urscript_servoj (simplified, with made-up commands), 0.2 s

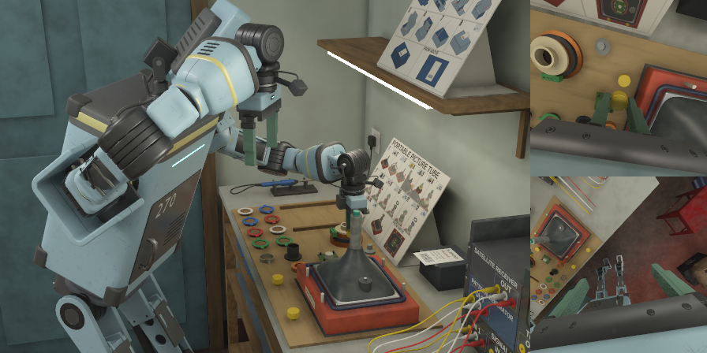R joints 148 37 -84 96 -56 112 -113, 403 -182 526, 0 0 -100, 0 -100 0, 110. L joints 54 53 -31 103 -119 103 61, 461 383 113, 0 1 -100, 52 -85 -1, 29. Torso joints 452. Base. Camera 844 -1352 926, -33 88 -34, 94 34 -2
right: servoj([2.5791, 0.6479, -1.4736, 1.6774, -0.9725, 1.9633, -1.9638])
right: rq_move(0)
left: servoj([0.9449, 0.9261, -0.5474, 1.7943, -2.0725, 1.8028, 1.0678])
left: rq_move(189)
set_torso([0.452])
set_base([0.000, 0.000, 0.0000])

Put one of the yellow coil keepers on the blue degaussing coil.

right: servoj([2.5791, 0.6488, -1.4733, 1.6778, -0.9719, 1.9630, -1.9637])
left: servoj([1.1444, 0.8579, -0.7140, 1.6896, -2.0480, 1.8003, 1.1083])
left: rq_move(255)
